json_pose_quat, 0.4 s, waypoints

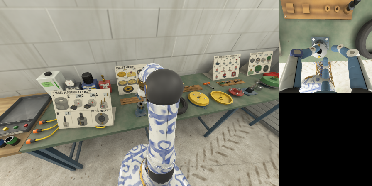R 473 -151 1022, 17 -10 -98, -69 -72 -4, 37, tips 0 -27 146, 23 13 146, -23 13 146. Base. Camera 15 113 1557, 67 -34 -66, -45 -89 0
{"arm": {"position": [0.473, -0.151, 1.022], "rotation": [0.017, 0.922, -0.375, 0.098], "gripper": 0.037, "thumb": [0.000, -0.027, 0.146], "index": [0.023, 0.013, 0.146], "middle": [-0.023, 0.013, 0.146]}, "base": [0.000, 0.000, 0.000]}

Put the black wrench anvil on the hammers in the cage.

{"arm": {"position": [0.525, -0.213, 1.016], "rotation": [0.025, 0.906, -0.369, 0.206]}}
